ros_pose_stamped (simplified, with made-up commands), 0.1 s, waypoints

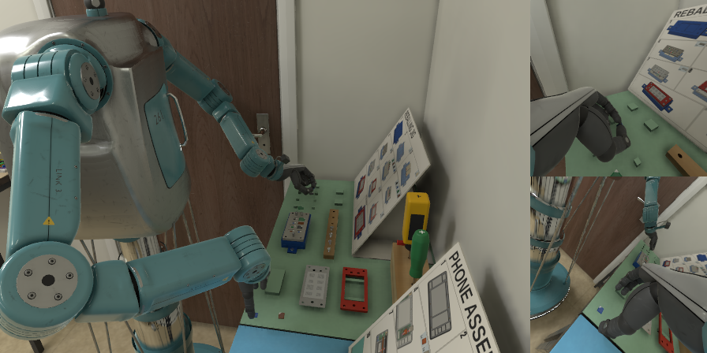R 295 -225 51, 0 0 -100, 19 98 0, 64, tips 15 7 124, 21 86 125, 4 86 125. L 487 232 37, 63 -29 -72, -43 -90 -1, 1, tips 18 -34 106, 19 -57 108, 7 -43 65. Base. Camera 328 -820 624, 1 89 -45, 100 -4 -6
right_pose: {position: {x: 0.2954, y: -0.2247, z: 0.0505}, orientation: {x: 0.095, y: 0.995, z: 0.000, w: 0.001}}
right_gripper: {position: 0.0642}
right_thumb: {thumb_x: 0.0152, thumb_y: 0.0070, thumb_z: 0.1245}
right_index: {index_x: 0.0213, index_y: 0.0862, index_z: 0.1254}
right_middle: {middle_x: 0.0039, middle_y: 0.0863, middle_z: 0.1253}
left_pose: {position: {x: 0.4866, y: 0.2316, z: 0.0366}, orientation: {x: 0.903, y: -0.206, z: 0.368, w: 0.077}}
left_gripper: {position: 0.0009}
left_thumb: {thumb_x: 0.0179, thumb_y: -0.0343, thumb_z: 0.1063}
left_index: {index_x: 0.0188, index_y: -0.0569, index_z: 0.1080}
left_middle: {middle_x: 0.0066, middle_y: -0.0434, middle_z: 0.0648}
base: {forward: 0.0000, left: 0.0000, turn_left: 0.000}

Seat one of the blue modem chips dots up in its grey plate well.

right_pose: {position: {x: 0.2960, y: -0.2246, z: 0.0509}, orientation: {x: 0.100, y: 0.995, z: 0.001, w: 0.000}}
right_thumb: {thumb_x: 0.0152, thumb_y: 0.0064, thumb_z: 0.1245}
right_index: {index_x: 0.0213, index_y: 0.0864, index_z: 0.1254}
right_middle: {middle_x: 0.0039, middle_y: 0.0858, middle_z: 0.1253}
left_pose: {position: {x: 0.4513, y: 0.1286, z: 0.0474}, orientation: {x: 0.969, y: -0.159, z: 0.185, w: 0.026}}
left_gripper: {position: 0.0000}
left_thumb: {thumb_x: 0.0176, thumb_y: -0.0377, thumb_z: 0.1049}
left_index: {index_x: 0.0194, index_y: -0.0531, index_z: 0.1059}
left_middle: {middle_x: 0.0066, middle_y: -0.0434, middle_z: 0.0656}
base: {forward: 0.0000, left: 0.0001, turn_left: 0.000}
